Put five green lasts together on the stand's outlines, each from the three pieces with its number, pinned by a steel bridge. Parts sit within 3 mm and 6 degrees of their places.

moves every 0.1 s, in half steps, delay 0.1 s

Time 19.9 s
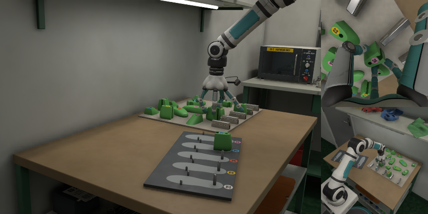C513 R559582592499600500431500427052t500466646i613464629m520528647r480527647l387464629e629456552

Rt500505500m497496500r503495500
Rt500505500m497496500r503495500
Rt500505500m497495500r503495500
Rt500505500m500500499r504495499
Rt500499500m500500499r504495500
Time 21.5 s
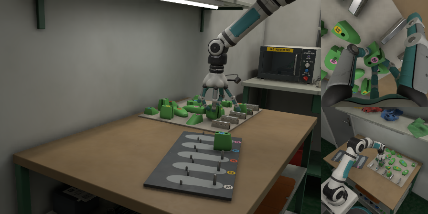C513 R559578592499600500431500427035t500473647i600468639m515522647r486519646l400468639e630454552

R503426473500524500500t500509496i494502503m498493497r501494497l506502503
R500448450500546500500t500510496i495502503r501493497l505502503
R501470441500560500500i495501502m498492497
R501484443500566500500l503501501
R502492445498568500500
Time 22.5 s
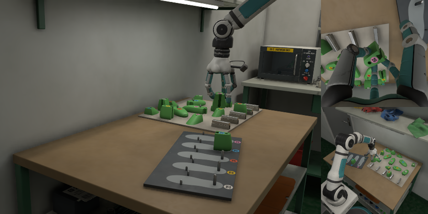C513 R559562567500600501401500515035t500473647i589471645m515522646r486519646l411471645e637440537

R502498445500568500500
R503498443500568500500
R502496445500568500500
R502498445500568500500
R502500445498568500500r500493498
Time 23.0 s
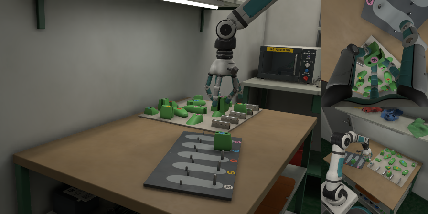C513 R559562551501600501431500573035t500473647i589471645m515522646r486518646l411471645e638438530

R502500445498568500500
R504502445500568500500
R504504445500568500500m500492498r499493498
R502506445500568502500
R500510450500564502500
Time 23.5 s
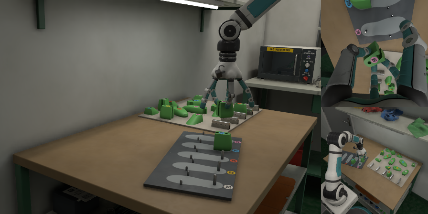C513 R559563536502600501490500599035t500473647i589471645m515522646r486518646l411471645e637437524

R503522455498548500500
R504534463498532500500
R502534480500516500500
R501526494
R504514500
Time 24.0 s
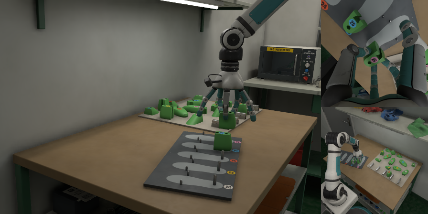C513 R558570525502600500530499596035t500473647i589471645m516521647r485518646l411471645e634440520

hold
hold
hold
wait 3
R502500502498502502500t499511495m501492497r500494498
R500504502498504504500
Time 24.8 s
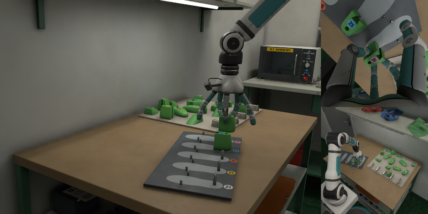C513 R559572525501600500529499596035t500473647i589471645m516521647r485518646l411471645e633441520

R500506502498502504500
R502508500
R504508500
R504506500
R504504502
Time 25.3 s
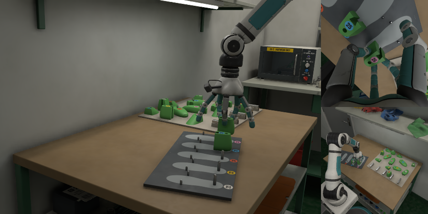C513 R558575525499600499531501595035t500473647i589471645m516521646r485518646l411471645e632441520

hold
R502498500
R502498500
hold
hold
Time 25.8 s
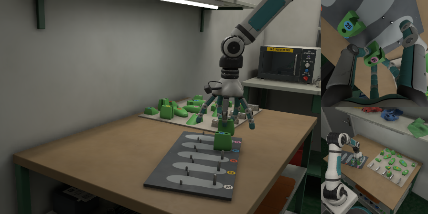C513 R558576525499600499531501595035t500473647i589471645m516521646r485518646l411471645e632442520

R502504500500502498500
R502514500500504498500
R502522500500502498500
R502524502
R504516502
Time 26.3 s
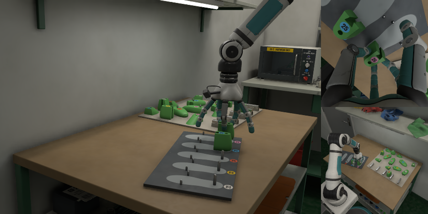C513 R558580525501600499532501595035t500473647i589471645m516521646r485518646l411471645e630444521

R504504500
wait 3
Rt500506497m500496499r500497499
R502496502t500499500m500499500r500499500
Rm500501500r499500500
Rm501501500r499501500
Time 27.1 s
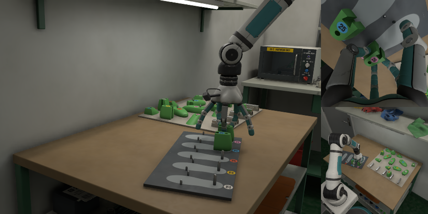C513 R558581525501600499532501595037t500472647i589471645m517522647r485519647l411471645e629445521

Rt500500499
Rt500499500i502500499m501501500r498502500l498500499
Rt500495500i503499499m503504500r496505500l497499499
Rt500493500i513496493m504506500r495508500l489496494
Rt500495500i516495491l487496492
Ri515495490m501502500l487496492
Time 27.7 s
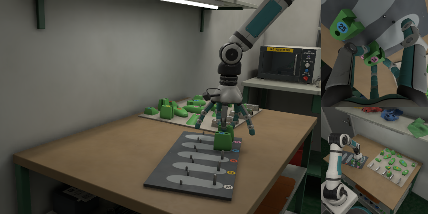C513 R558581525501600499532501595047t500467647i593469643m519526647r482524646l407470643e629445521

R502494500i511497492l489496492
R502484500t500497500i505499496m502503500r498504500l491497493
R502470504t500493500i506498494m504506500r496506500l493498494
R501454522500502500500t500491500i504499496m506508500r494508500
R497446545t500489500i504499496m507509500r493509500
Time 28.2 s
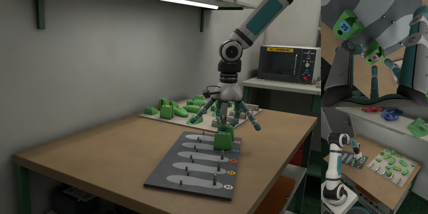C513 R558578525501600499532501595059t500462647i609465632m522530647r478530647l390464632e630443521

R493458577500506500500t500489500i502499498m507510500r493510500
R488474602500508500500t500489500m507510500r493510500
R487488612500510500500t500491500m506508500r494508500
R487494614502510500500i504499496
R487496614502510500500
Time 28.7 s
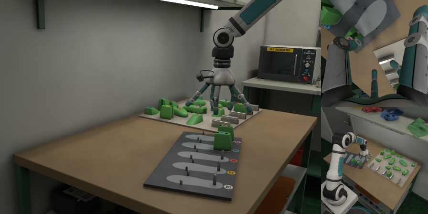C513 R555569547501600498538501592093t500445647i609464633m532544647r468544647l388464630e632443530

R487496612502510502500
R487498612502510502500i502499498
R487498614502510502500
R487498614500512500500
R487496612500510500500i504499496
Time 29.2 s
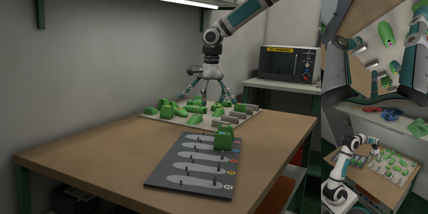C513 R550569579500600499547500588098t500443647i609464633m534546647r466546647l388464630e629451544

R487498612502510502500
R489500612502510502500
R489502610502510502500i503499498
R488508604502510502500
R492514588502508500500i503499497
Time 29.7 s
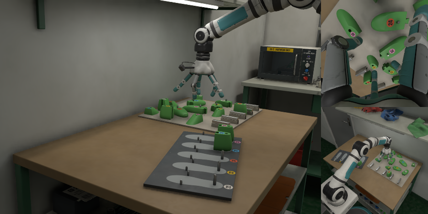C513 R546569610500600499556500583098t500443647i610464632m534546647r466546647l388464630e626468559

R496520567
R497520541
R498520518
R501510506500502502500
hold
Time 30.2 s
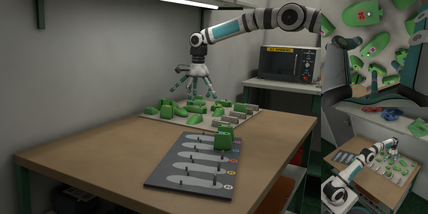C513 R544574626501600500558500581098t500443647i613463629m534546647r466546647l388464630e623487567

hold
hold
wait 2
R502498498
hold
hold
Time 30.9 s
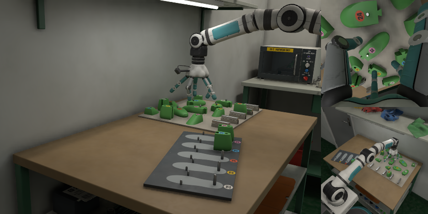C513 R543575626500600500559500581098t500443647i613463629m534546647r466546647l388464630e623487568

hold
R504508498500498500500t500503500m498497500r502497500
R504518498t500505500m497496500r503496500
R502530500m497496500
R502538500t500505500m497496500r503496500
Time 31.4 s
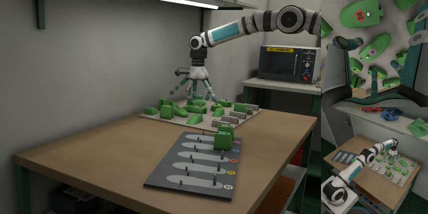C513 R543578626500600500558500581092t500446647i613463629m532544647r468544647l388464630e623488568

R504542500t500506500m497496500r503496500
R502540500t500506500m497496500r503496500
R504532500t500506500m497496500r503496500
R504520500t500506500m497496500r503496500
R502508500t500506500m497496500r503496500
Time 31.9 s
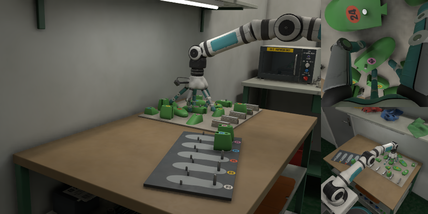C513 R543589626500600500558500581077t500454647i613463629m528538647r472538647l388464630e622495568

R502502500t500507500m496496500r503496500
Rt500507500m496496500r503496500
Rt500507500m497495500r503496500
Rt500507500m497495500r503496500
Rt500501499m497495500r500499500
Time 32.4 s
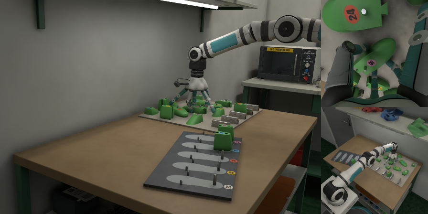C513 R543590626500600500558500581062t500463648i613463629m523532647r476533647l388464630e622496568

Rm496495500
Rt500503498m499499499r501498499
Rt500510497i498500502m498497498r504495498l501500501
Rt500515496i494502505m495494497r506491497l506502505
Rt500517494m493490496r508489496
